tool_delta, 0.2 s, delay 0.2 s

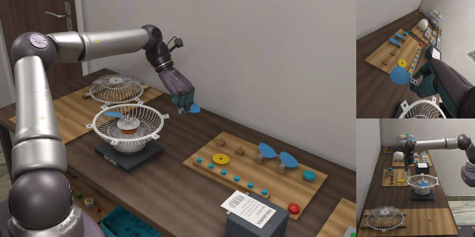R 29 587 1026, 3 100 3, 77 0 -64, 2, tips 15 34 124, 16 58 125, 7 45 62, -11 42 56, -22 42 51. Base. Camera 751, 2 52 86, 100 -3 0

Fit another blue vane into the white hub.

R432408482499500503498t502512496i502487495m500500500r500500500l501499500 B500500500
